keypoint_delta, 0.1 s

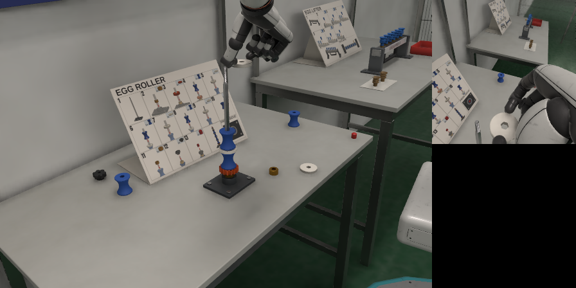R 48 253 944, -37 88 30, 67 3 74, 27, tips 23 33 156, 24 98 157, 9 64 89, -15 61 79, -31 60 72. Base. Camera 617, -2 44 90, 100 5 0

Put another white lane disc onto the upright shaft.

R484500515510500512491499489t500509497i501492497m500500500r500500499l501499500 B500500500
